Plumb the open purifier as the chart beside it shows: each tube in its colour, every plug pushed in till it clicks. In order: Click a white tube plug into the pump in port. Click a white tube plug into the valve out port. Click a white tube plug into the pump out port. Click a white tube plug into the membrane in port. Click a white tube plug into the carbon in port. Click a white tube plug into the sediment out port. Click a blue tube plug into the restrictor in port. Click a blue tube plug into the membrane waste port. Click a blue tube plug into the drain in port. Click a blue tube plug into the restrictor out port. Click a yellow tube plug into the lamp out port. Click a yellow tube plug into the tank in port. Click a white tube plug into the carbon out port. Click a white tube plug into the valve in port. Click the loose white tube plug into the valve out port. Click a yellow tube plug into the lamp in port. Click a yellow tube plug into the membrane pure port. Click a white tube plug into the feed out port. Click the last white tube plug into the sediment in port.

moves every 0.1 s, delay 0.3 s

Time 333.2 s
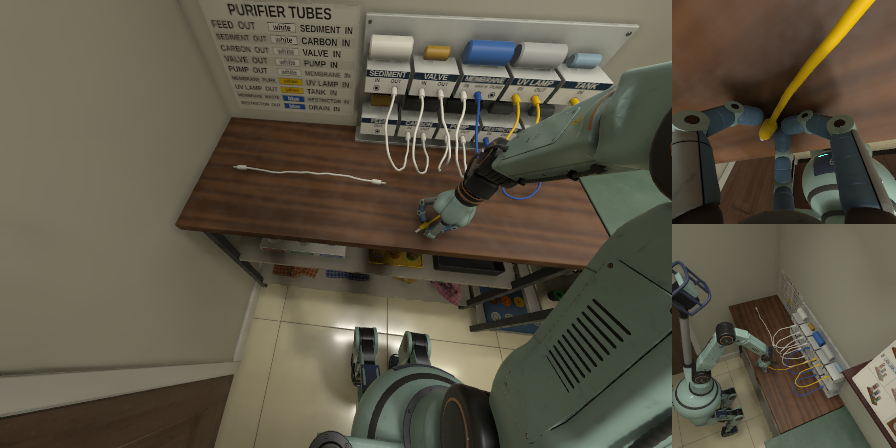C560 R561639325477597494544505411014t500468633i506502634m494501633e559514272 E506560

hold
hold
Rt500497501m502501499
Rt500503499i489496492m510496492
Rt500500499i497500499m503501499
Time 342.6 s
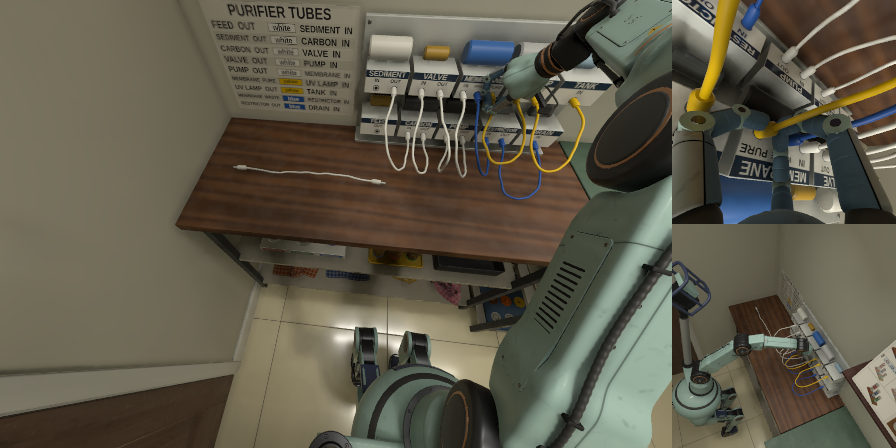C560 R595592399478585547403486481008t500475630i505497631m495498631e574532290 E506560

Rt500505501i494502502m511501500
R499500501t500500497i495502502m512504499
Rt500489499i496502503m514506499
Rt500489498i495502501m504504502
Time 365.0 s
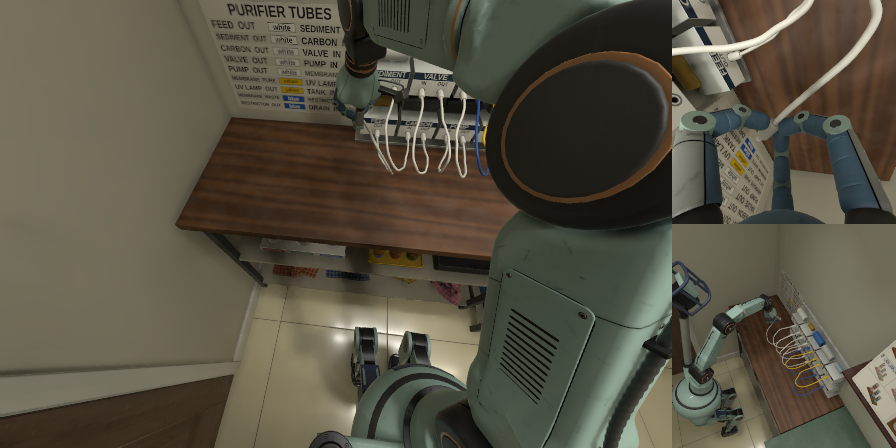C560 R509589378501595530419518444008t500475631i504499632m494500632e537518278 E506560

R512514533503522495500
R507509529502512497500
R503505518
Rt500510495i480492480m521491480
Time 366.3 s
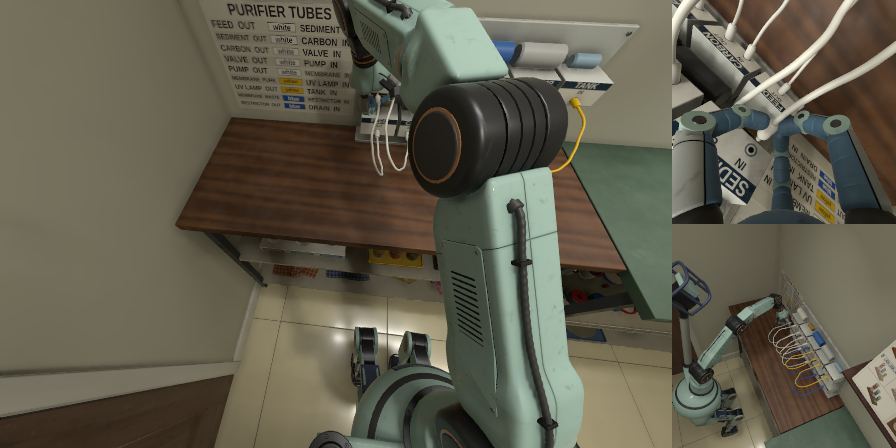C560 R521594398525592529404528492008t500475631i504499632m494500632e532537297 E506560

R499496504
R500498504
R500500504
R500501505
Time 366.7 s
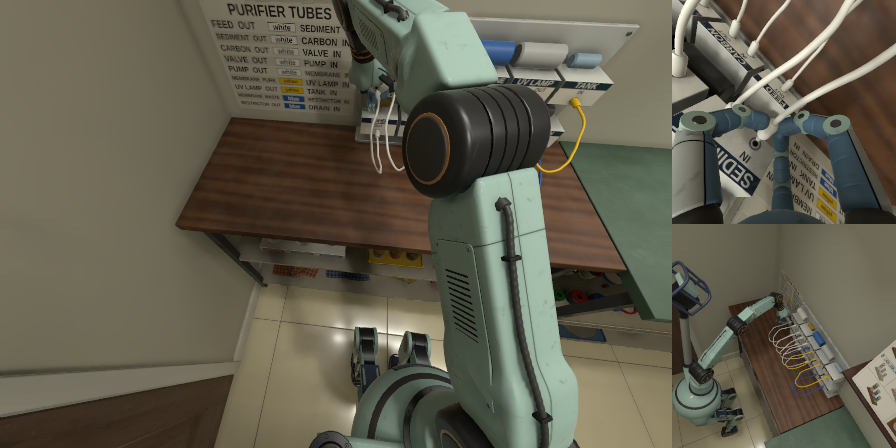C560 R521592399526592529405529492008t500475631i504499632m494500632e531540298 E506560

R499502506
R499503506
R500501505
R501500504
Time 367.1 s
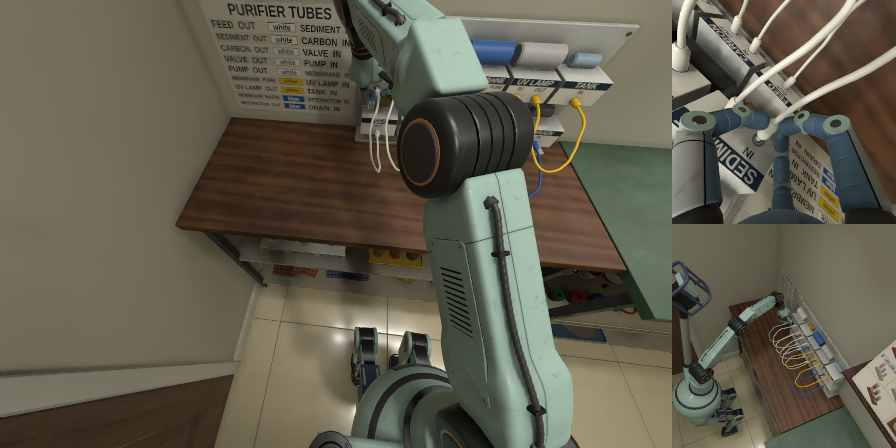C560 R520592401526592529405529492008t500475631i504499632m494500632e530543300 E506560

R501500503t500508496i482493483m519493483
Rt500509496i480492481m521492481
Rt500511494i478491478m523491478
hold
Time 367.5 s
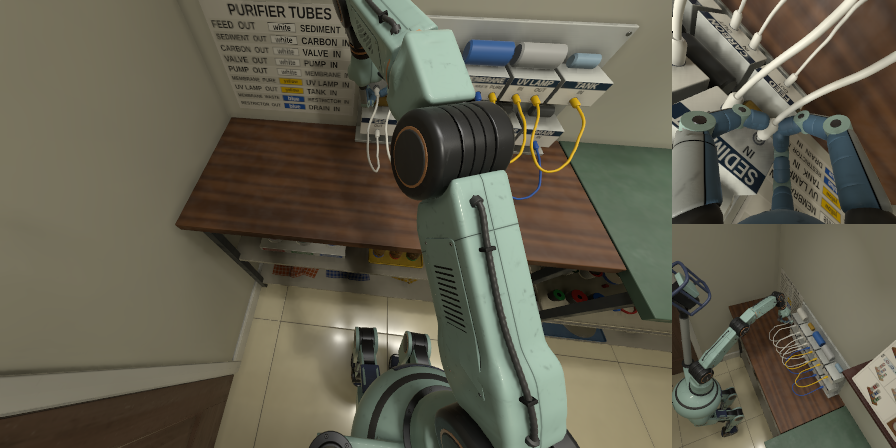C560 R520592403526592529405529492008t500475631i504499632m494500632e529547303 E506560

R500500502501499499500
R499500503502497499500
R498500504502495500500
R497500504502495500500
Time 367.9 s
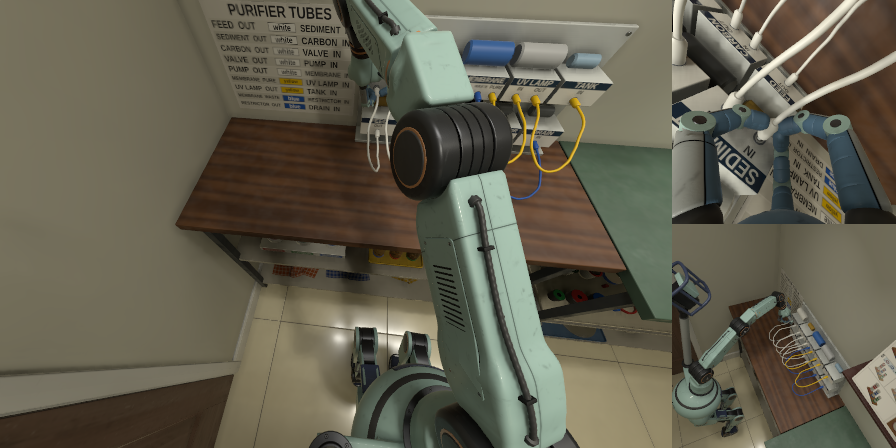C560 R520592403526592529405529493008t500475631i504499632m494500632e529547303 E506560

R496500503502495500500
R497500504503494499500t500512494m523491478
R498500505503493499500t500512493
R498500506504492499500
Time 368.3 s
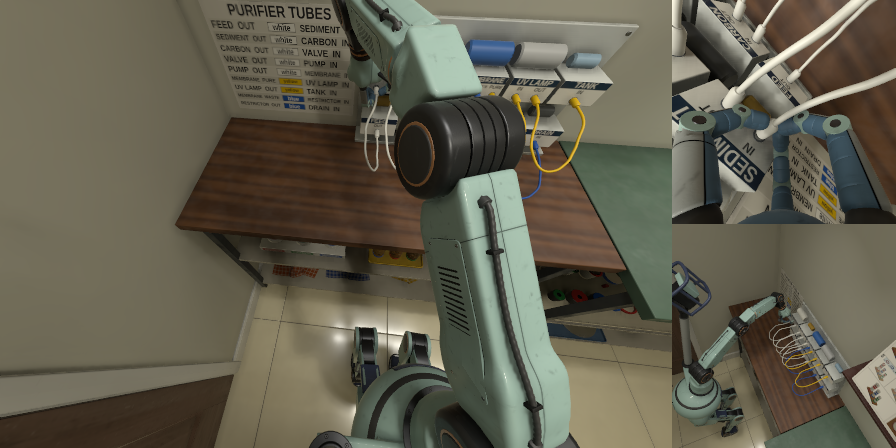C560 R520592404525591533405530488008t500475631i504498632m494499632e530544301 E506560

R498500507504491499500
R498500508
R498500510
R498501510
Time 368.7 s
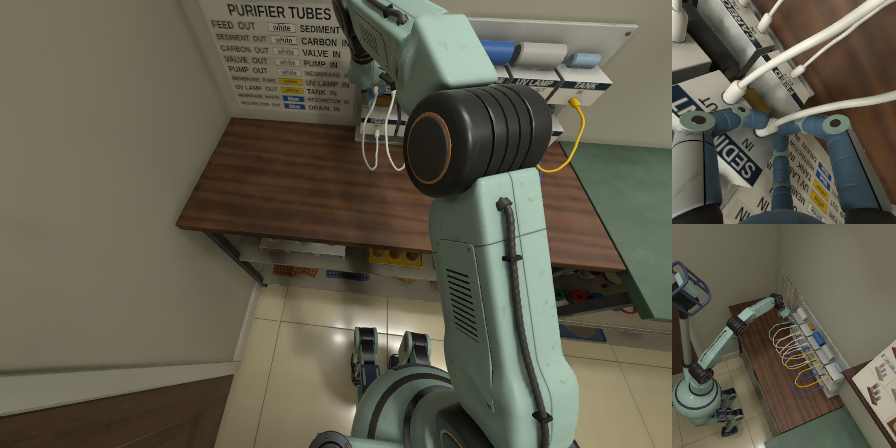C560 R519592406523589540407532481009t500474632i504498632m494499632e531539299 E506560

R498500510
R498500510
hold
R498500507
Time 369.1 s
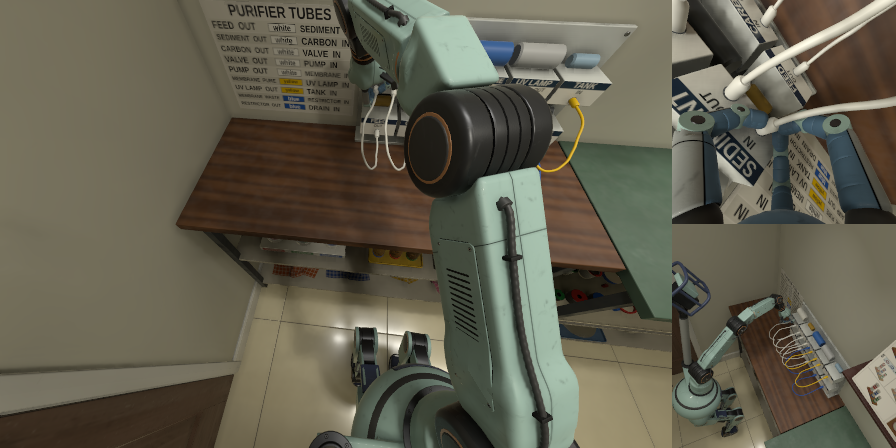C560 R519592407522588541408533480009t500473632i505498631m495499632e531540299 E506560

R498500504
R498500503
hold
hold
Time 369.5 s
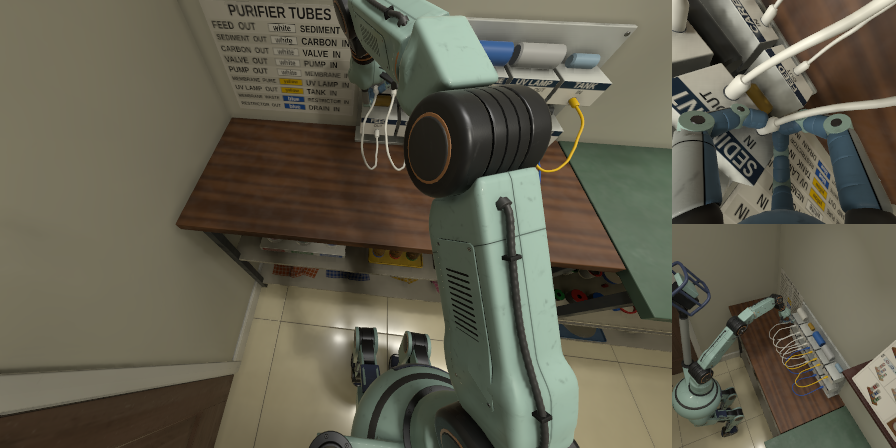C560 R519592407522588542408533480009t500473632i506498631m496499631e531540299 E506560

Rt500504503i490499500m509499500
Rt500502508
Rt500505508i490499500m509499500
Rt500506506i492499501m507500501
Rt500509501i493500501m510499500
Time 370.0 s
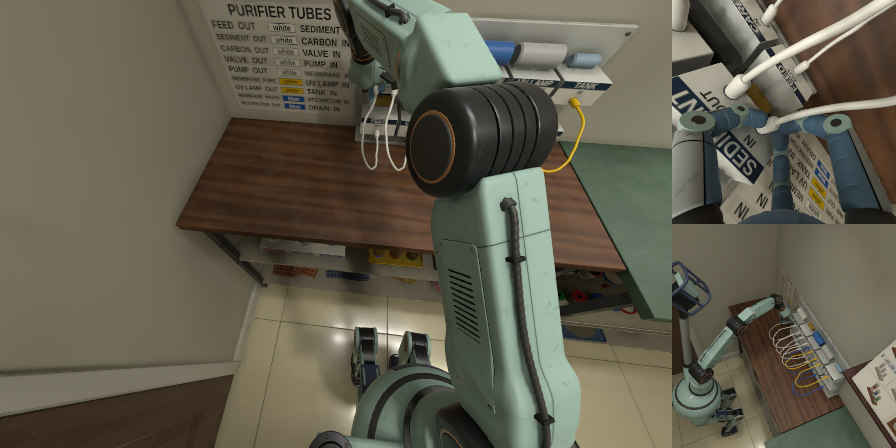C560 R519592407522588542408533479010t500473635i506499634m495499635e531539298 E506560

Rt500509496i494500501m510500499
Ri496500502m511501499
Ri497500502m510500499
Rm510499499
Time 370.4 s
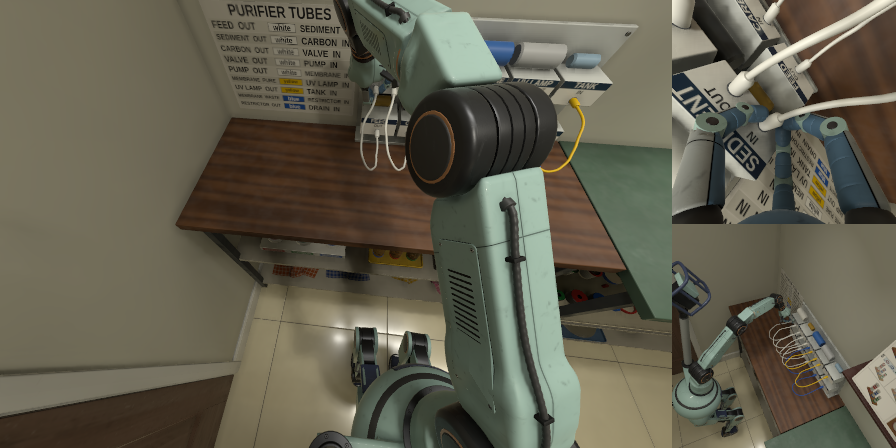C560 R519591407522588542408533479010t500473643i507502641m495502642e531539298 E506560

Rm504498499
Rm500498498
Rm499498498
hold
Rm500498498
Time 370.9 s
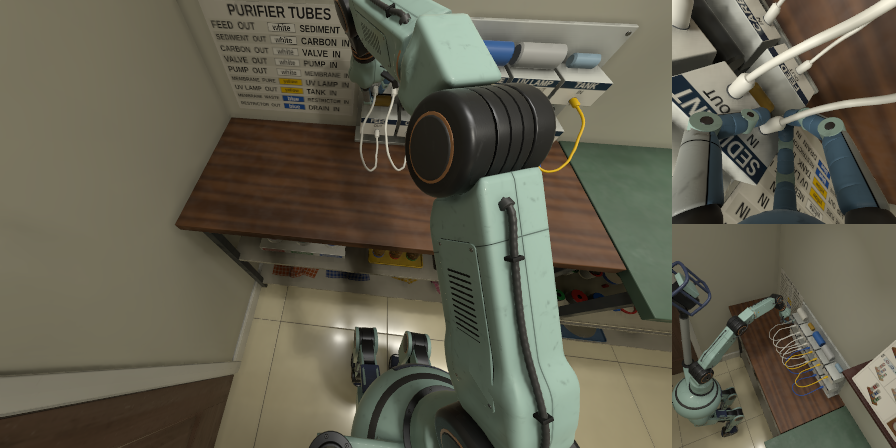C560 R519592407522588542408533479011t500475641i510503646m498504646e531539298 E506560

Ri497501500m501497498
Rt500492501i495500499m501497497
Rt500484501i495500498m501496497
Rt500481501m501497498
Rt500480500m501500500
Rt500483501m502502501
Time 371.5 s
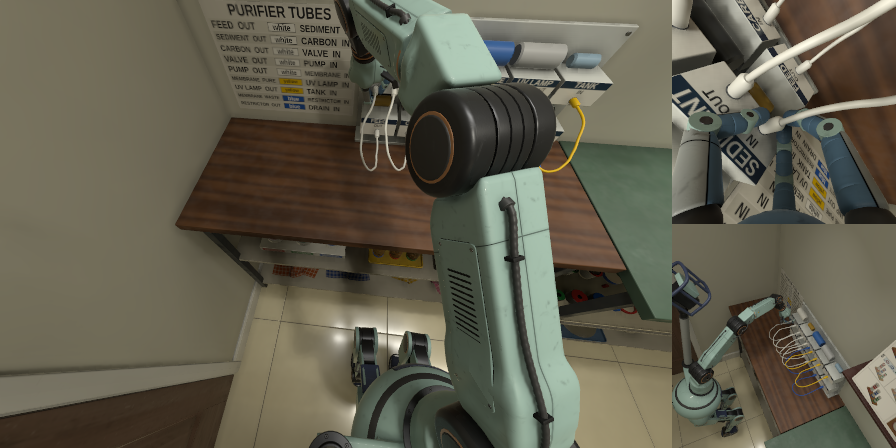C560 R519592407522588542408533479011t500473641i509503646m496502644e531539298 E506560

Rt500489502m501503501
Rt500497504m501502501
hold
hold
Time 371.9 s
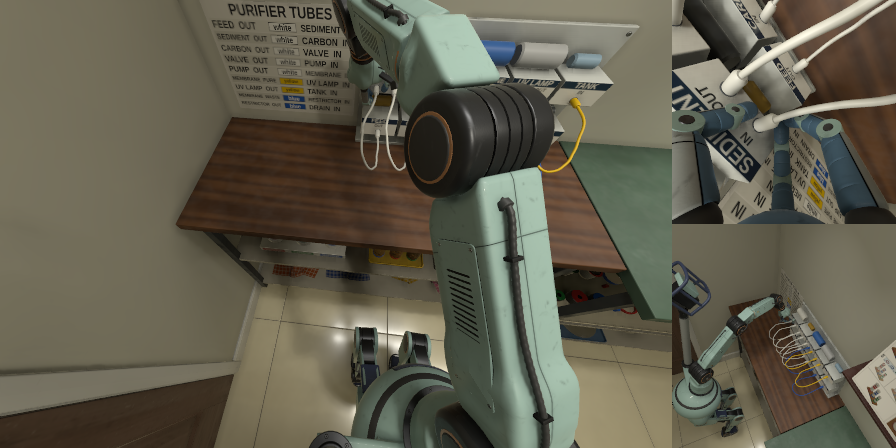C560 R519592407522588542408533479020t500459640i507503646m495500643e531539298 E506560

hold
R500501502t500497502i498499498m501502499
R497492496t500507495i516510490m483512491
R493481488500499501500t500502498i531519501m467521502
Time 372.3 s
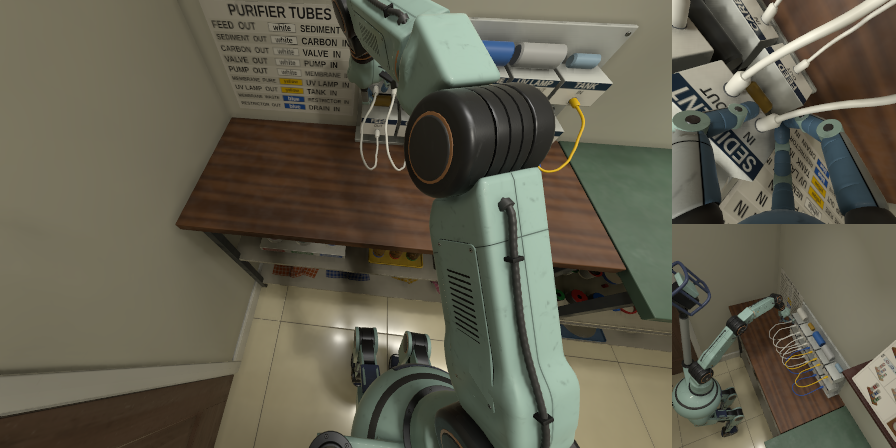C560 R519592407522588542408533479019t500461642i507503646m494501645e531539298 E506560

R490475477t500494505i530518504
R490475467500500501500t500490507
R498478460500502502500
R507480454500503503500
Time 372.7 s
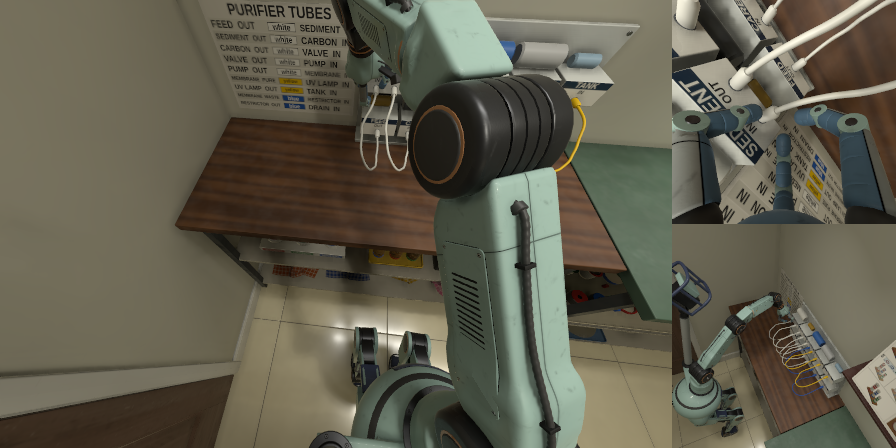C560 R517587403521588542408532479047t500464640i525515644m474514643e531536295 E506560

R519484451501504505500m499501500
R529489450501504506500
R536491448500505506500
R537491448500506506500
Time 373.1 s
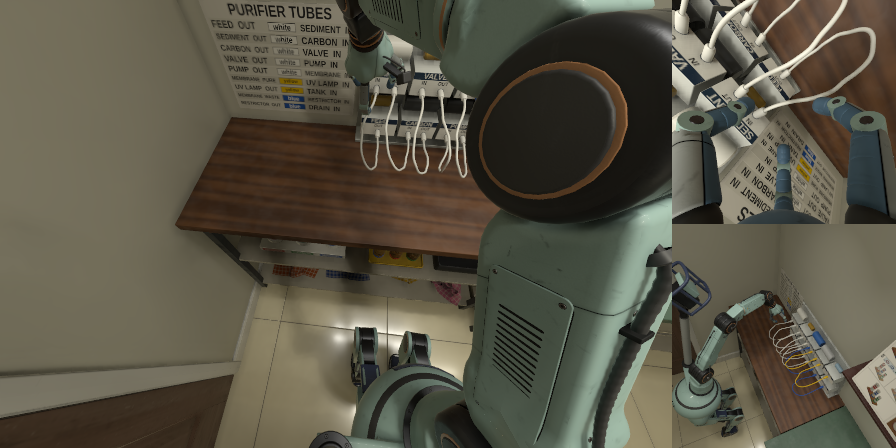C560 R517577385520588543406530482073t500455647i538522647m461522646e535520280 E506560

R540492449500506506500
R545493452500505506500
R553496460500505505500
R560499470500505505500
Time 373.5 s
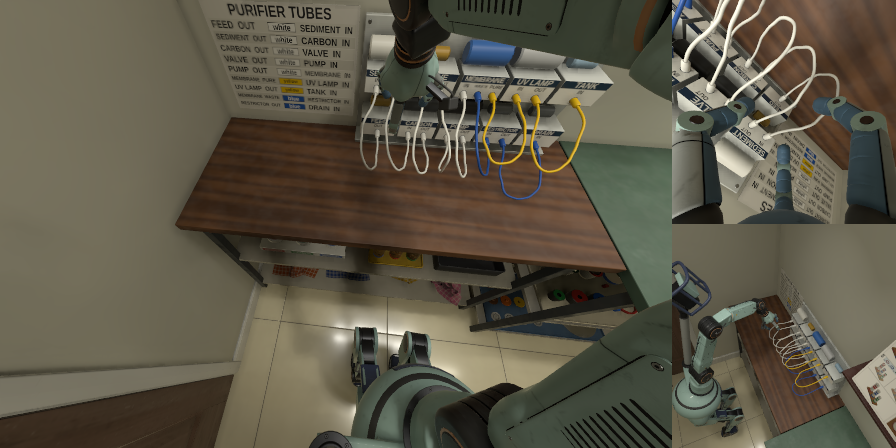C560 R533574363515589544403521490073t500455647i538522647m461522646e547506256 E506560

R563502477500504505500
R566503480500504504500
R565503481500504503500
R566503481500504504500
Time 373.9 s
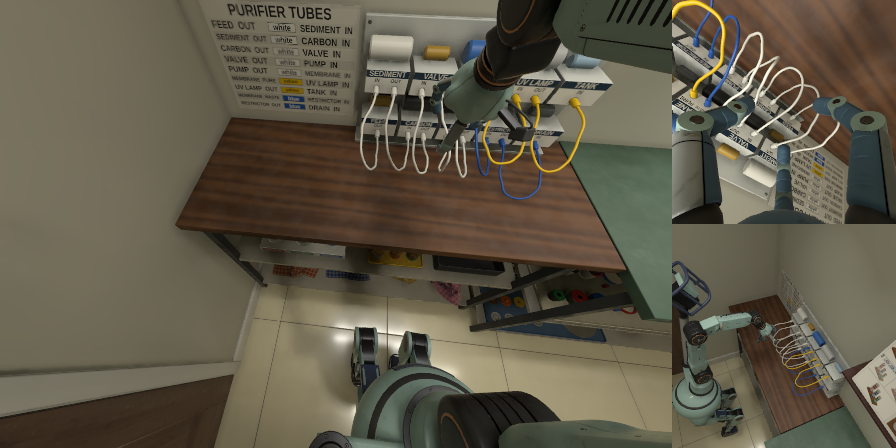C560 R557572348510589544401512497073t500455647i538522647m461522646e551501236 E506560

R566503481501504504500
R564503482501504503500
R564503481500505503500
R560503482500504503500
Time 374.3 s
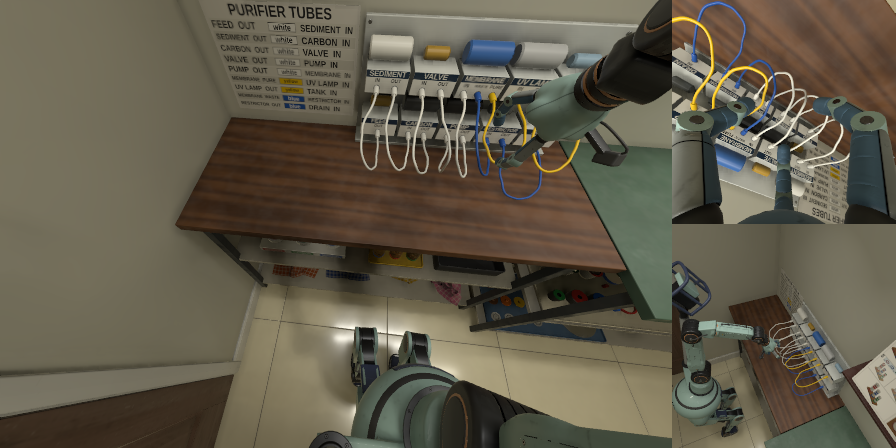C560 R585574339505589545400505502073t500455647i538522647m461522646e548501233 E506560

R539502489500502502500
R514501497
hold
hold
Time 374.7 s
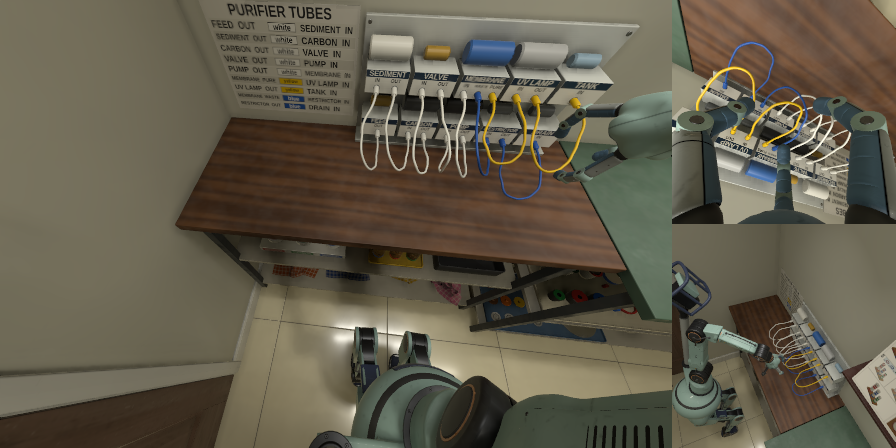C560 R610575332503589545400499508073t500455647i538522647m461522646e549502240 E506560

hold
hold
hold
hold
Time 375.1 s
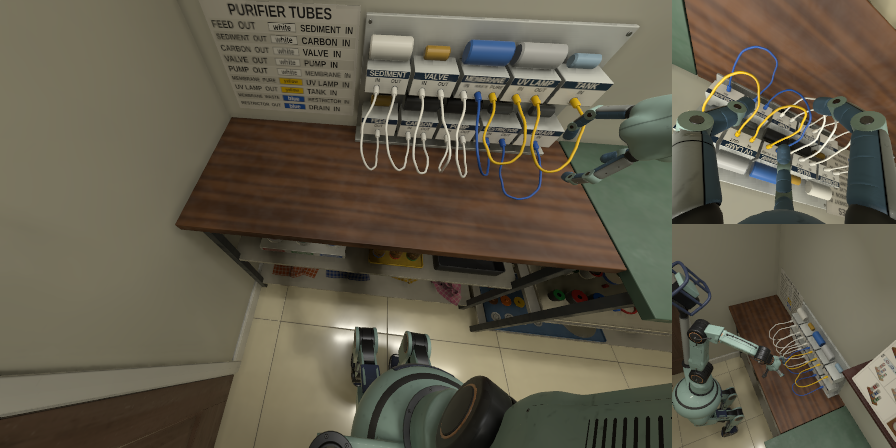C560 R612575332503589545400500508073t500455647i538522647m461522646e551502242 E506560

hold
hold
hold
hold
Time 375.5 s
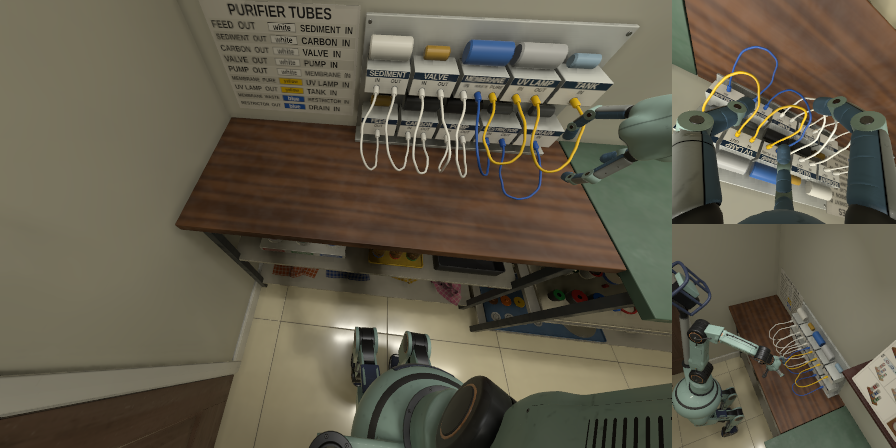C560 R612575332503589545400500508073t500455647i538522647m461522646e551502242 E506560

hold
hold
hold
hold
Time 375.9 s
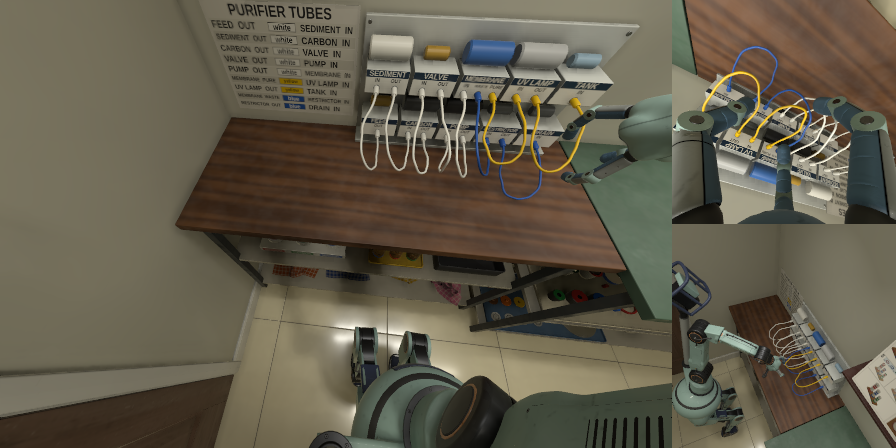C560 R612575332503589545400500508073t500455647i538522647m461522646e551502242 E506560

done
